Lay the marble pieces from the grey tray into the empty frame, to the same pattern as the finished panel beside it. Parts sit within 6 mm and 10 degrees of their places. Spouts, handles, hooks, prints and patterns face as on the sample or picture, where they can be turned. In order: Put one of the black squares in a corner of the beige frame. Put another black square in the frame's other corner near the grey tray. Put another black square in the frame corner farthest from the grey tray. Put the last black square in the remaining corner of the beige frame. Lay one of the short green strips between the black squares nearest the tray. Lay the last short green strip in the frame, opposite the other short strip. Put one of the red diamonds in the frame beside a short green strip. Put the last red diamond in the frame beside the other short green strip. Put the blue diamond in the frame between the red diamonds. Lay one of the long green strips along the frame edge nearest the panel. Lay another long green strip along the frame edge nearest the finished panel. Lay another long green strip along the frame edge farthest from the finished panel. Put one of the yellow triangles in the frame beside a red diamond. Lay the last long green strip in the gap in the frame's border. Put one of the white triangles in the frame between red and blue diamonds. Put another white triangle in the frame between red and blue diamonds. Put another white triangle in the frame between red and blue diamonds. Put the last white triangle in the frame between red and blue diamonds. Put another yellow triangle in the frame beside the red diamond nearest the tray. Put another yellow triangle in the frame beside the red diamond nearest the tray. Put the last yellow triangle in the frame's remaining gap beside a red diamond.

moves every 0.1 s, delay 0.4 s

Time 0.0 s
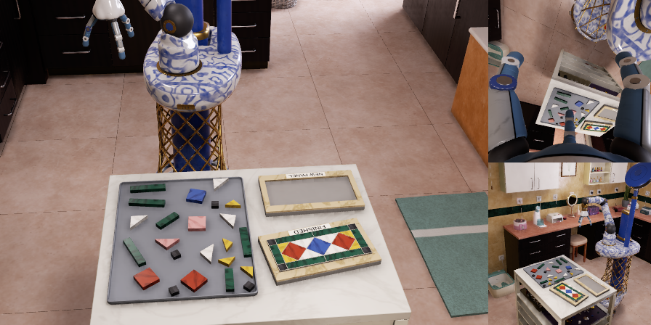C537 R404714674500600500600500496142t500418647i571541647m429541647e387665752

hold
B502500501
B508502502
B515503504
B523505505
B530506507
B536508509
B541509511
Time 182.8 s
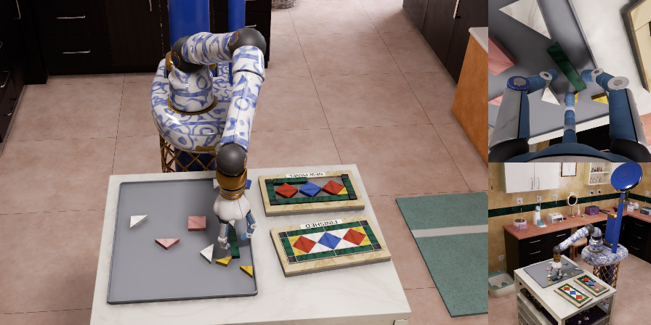C537 R495783540500600498558498418042t500471647i525515646m475515646e505684613

R500500500
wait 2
R500506500
R500512500
R499511500
R500507500
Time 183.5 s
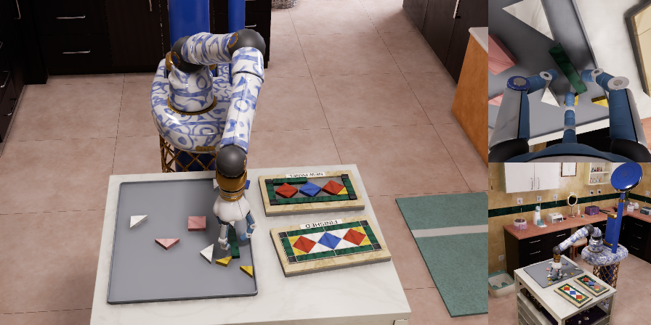C537 R495784541500600500560500420042t500471647i525515646m475515646e505684612

R500503501
hold
hold
hold
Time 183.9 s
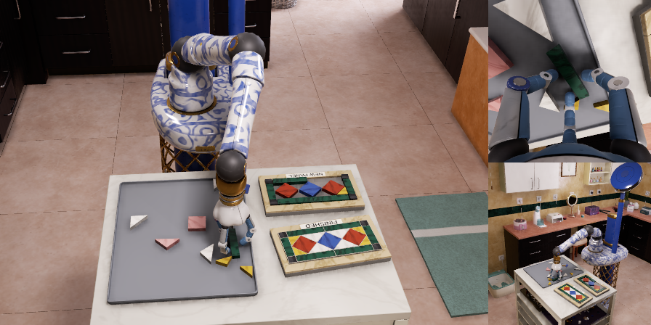C537 R494788540500600500560500420042t500471647i525515646m475515646e505686611

Rt500506500i496497500m504497500
R500500500i492495500m508495500
Rt500506499i495497500m505497500
Rt500506500i496498500m504498500
Rt500502499i499499499
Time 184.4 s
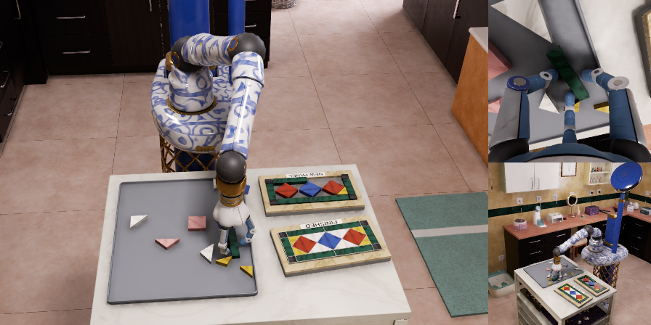C537 R495788541500600500560500420042t500471647i525515646m475515646e505686611

Rt500504498i494497497m506497497
Ri494496497
Rt500504499i493496498
Rm504499499
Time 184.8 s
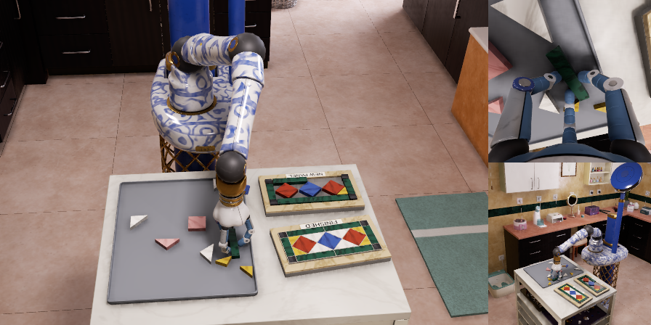C537 R495788541500600500560500420029t500478647i520512647m480511647e505686611

hold
Ri494496498
R500498500m504500499
R500495500500501500500
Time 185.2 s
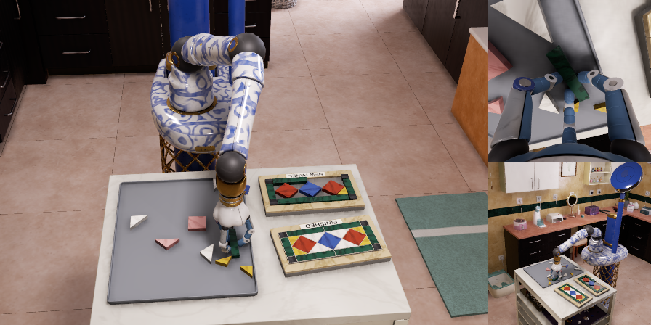C537 R495788541500600500560500420026t500479646i519511646m482509645e505686611

R500490500
R500487500
R501486501500501500500
R503487503500503500500
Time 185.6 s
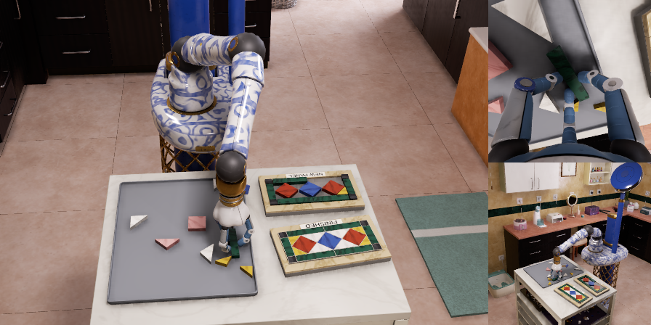C537 R495788541500600500560500420026t500480646i519512647m483509646e505686611

R509489508500506500500i494495497m504501499
R515492515500510500500
R523496523500515501500
R531498531500520501500i494496498m504498499e525492528
